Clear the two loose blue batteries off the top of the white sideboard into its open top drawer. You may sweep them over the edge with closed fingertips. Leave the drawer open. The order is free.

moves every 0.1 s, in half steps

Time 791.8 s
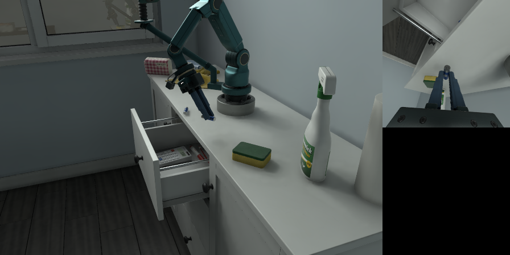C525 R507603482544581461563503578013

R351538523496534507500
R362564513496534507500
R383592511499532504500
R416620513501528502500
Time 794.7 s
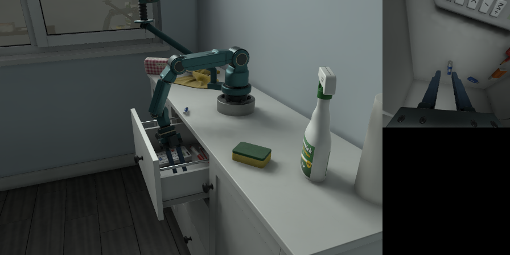C525 R482664496528588462586494550028

R463394521542520499500
R468394527544518499500
R471394530546516500500
R474394537550514499500
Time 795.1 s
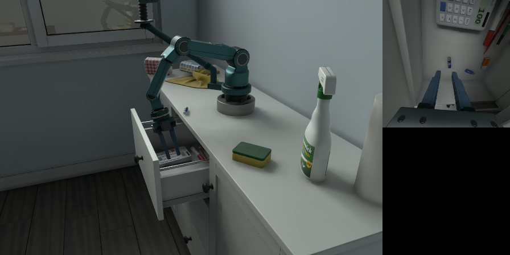C525 R477647499525595480591484538028

R475394541556514500500
R475394547564512507500
R476392552569512514500
R481392555571512523500
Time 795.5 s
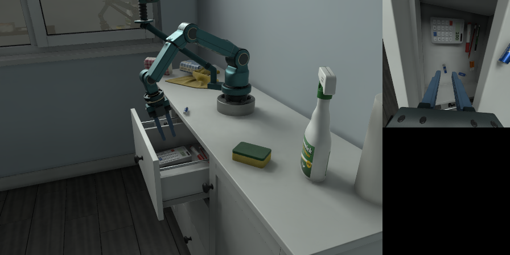C525 R473630506523597510594475525028

R489394557569512529518
R508398562564516533500
R533404564559520536500
R564424562549528534500
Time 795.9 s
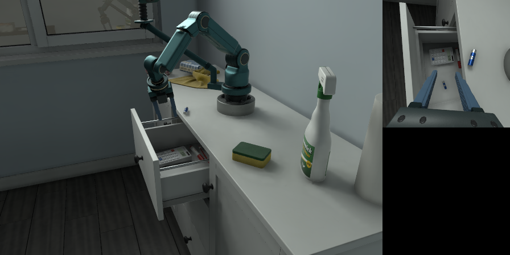C525 R474614516509590542598485510046

R584446557538534529500
R583470545525532521500
R566486532515526512500
R542496519
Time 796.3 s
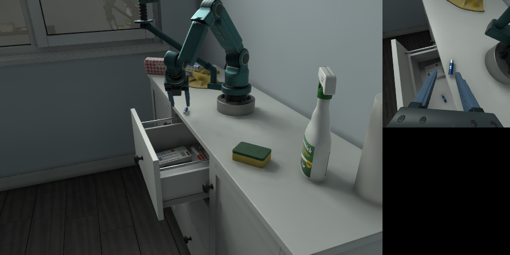C525 R486607523505583556600499492046

hold
hold
hold
hold
hold
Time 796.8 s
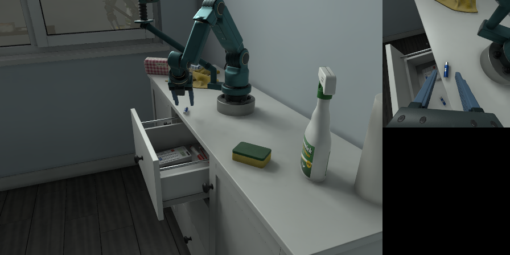C525 R489607525507582557599500488046

R504514509
R505528520
R507540529
R506542531
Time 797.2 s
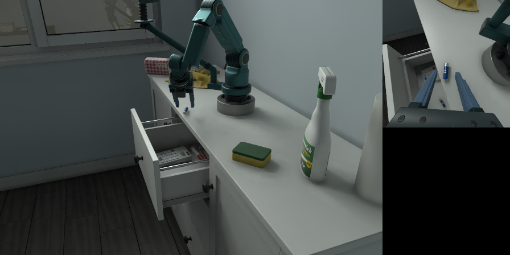C525 R489610527507582557599500488046

R505536526
R503528519
R501518511
R500510506
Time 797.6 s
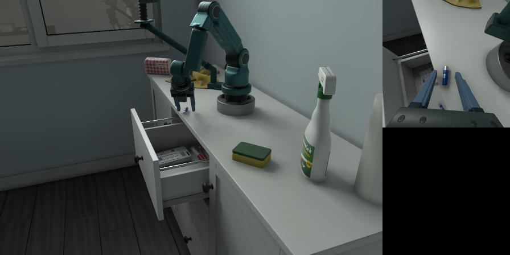C525 R490615531507582557599500488046

hold
R499502502
hold
R500500500500500500460
R500500500500500500460
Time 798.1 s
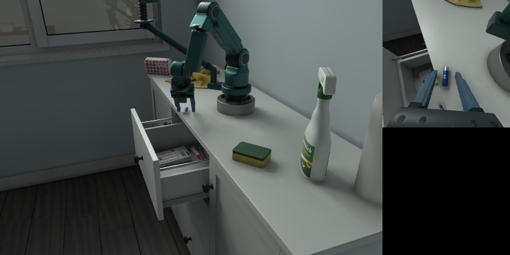C525 R490616531507582557599500488043

R500500500500500500460
R500500500500500500487
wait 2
R490488497501496502500
R477476494502494507500
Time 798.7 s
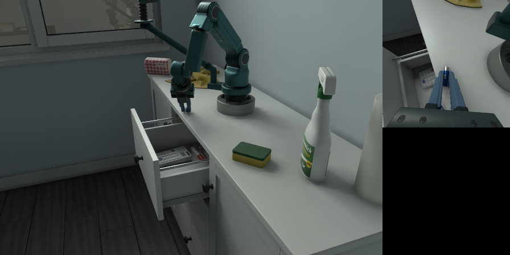C525 R490615531507582557599500489013

R450454485503488511500
R426448474502482517500
R409482462502478517500
R403534452500478516500
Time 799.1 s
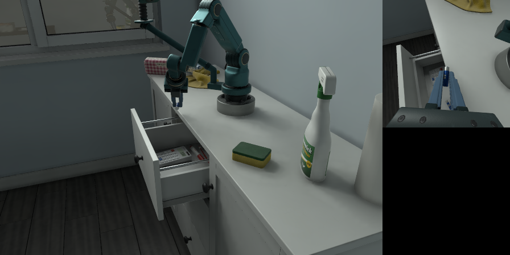C525 R480609527496581558600507497013

R422590452497482510500
R445626457497486503500
R470646463496490499500
R488656466495492495500
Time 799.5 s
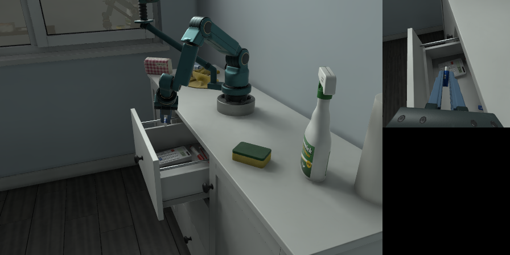C525 R469625520489581557599510505013

R502660469496494493500
R510660470494496492500
R517652474494500490500
R523638475494502490500
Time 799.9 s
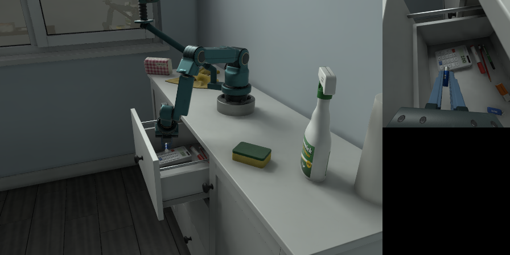C525 R470651516491583556600506507013

R526618480494502490500
R525596484494502490500
R521570489496502493500
R514546493497502495500
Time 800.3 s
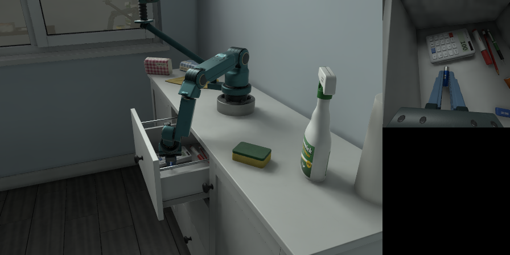C525 R474668513496584554600501506013

R509524496
R505512497498502499515
hold
R500502500500500500500
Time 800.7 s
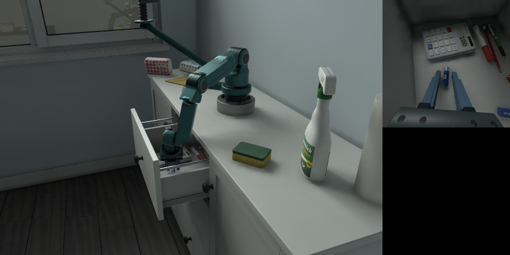C525 R475671512497585553600500505028

hold
hold
hold
R492486500499498502500
R485468500
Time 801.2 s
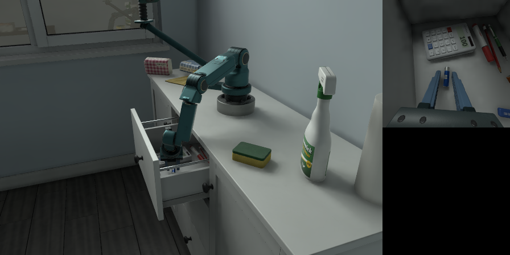C525 R475670512497585553600500505028

R475434502500494506500
R468404502503490511500
R468378502503488513500
R472364503503490511500
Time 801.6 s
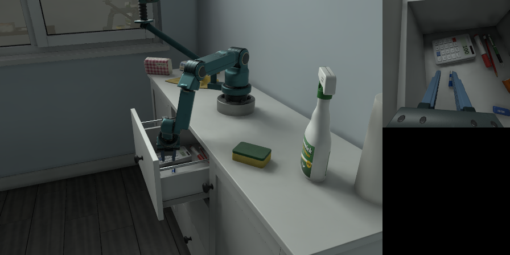C525 R470657512490584553599505510028

R479358503504492509500
R485356502504496507500
R490354499
R494354498504500501540
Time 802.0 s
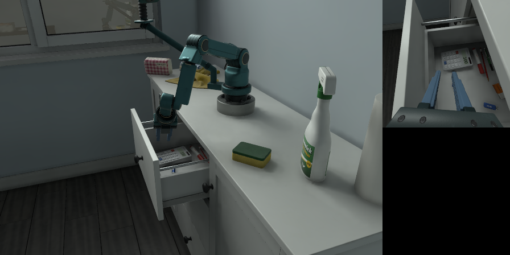C525 R467635512485583554599510513028

R501354498501504496540
R507356496500508492540
R516366494499510487514
R521382491498512485500
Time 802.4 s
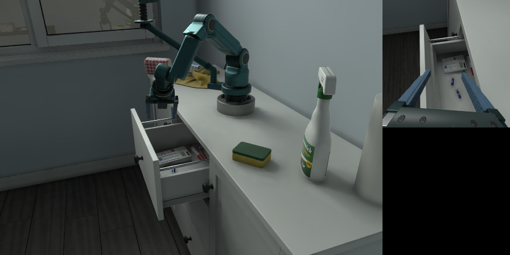C525 R467612512488583554599507510080

R520410493498510485500
R516438494497508487500
R511464497
hold
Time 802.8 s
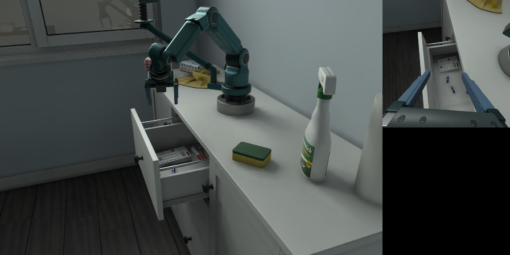C525 R470599511497585553600501506080

R502494499
hold
hold
hold
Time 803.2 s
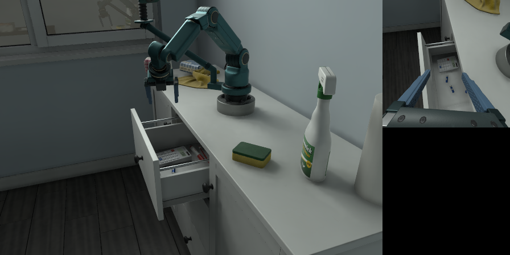C525 R470599511497585553600500505080

hold
hold
hold
hold
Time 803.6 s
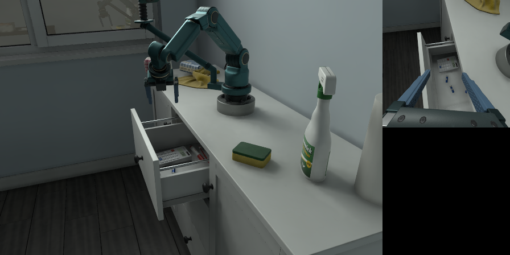C525 R470599511497585553600500505080

hold
hold
hold
hold
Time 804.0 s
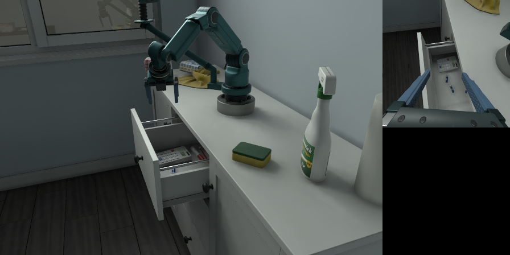C525 R470599511497585553600500505080

done
